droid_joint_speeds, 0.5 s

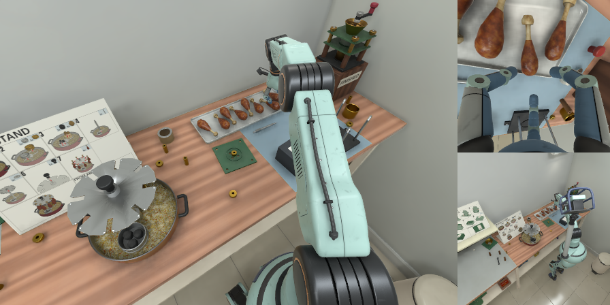R joints 32 59 43 -11 62 74, 578 -433 79, 3 -28 -96, -20 -94 27, 62, tips 0 -39 147, 33 19 147, -34 19 147. Torso joints 286. Base. Head -32 52. Camera 36 170 670, 52 -33 -79, -53 -85 0

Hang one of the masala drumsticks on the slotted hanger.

[0.00, 0.02, -0.01, -0.01, -0.02, 0.01, 0.57, 0.000, 0.000, 0.000, 0.000, 0.000, 0.000, 0.000, 0.000, 0.000, 0.000, 0.000, 0.000, 0.000, 0.00, 0.00]
